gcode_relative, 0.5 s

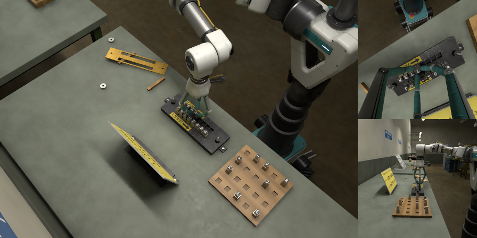R 455 -125 57, 0 0 -100, 77 64 0, 20, tips 0 -17 199, 14 8 199, -14 8 199. Base. Camera 878 383 1090, -29 -43 -85, -83 56 0

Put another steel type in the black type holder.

G91 G1 X12.4 Y93.3 Z21.1 A0.0 B0.0 C0.0 S21.6
M100 (thumb) 0.0 -1.2 0.0
M100 (index) 1.2 0.0 0.1
M100 (middle) -1.1 0.6 0.0
